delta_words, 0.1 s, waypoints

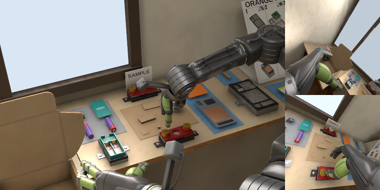R 40 830 1118, -9 100 -1, -3 1 100, 45, tips 15 17 125, 24 77 125, 6 77 125, -10 40 65, -21 39 59. L -81 611 665, -12 38 92, 99 9 9, 96, tips 15 12 123, 21 -106 124, 4 -106 125, -13 -107 122, -28 -104 102. Base. Camera 900, -2 56 83, 100 4 0

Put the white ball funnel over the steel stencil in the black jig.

R right 15 up 12 away 43 tipnear 1 ccw 6 tipleft 7 close 1t500500500i500500500m500499500r500500500l500500500 L away 1 tipaway 0 B500500500
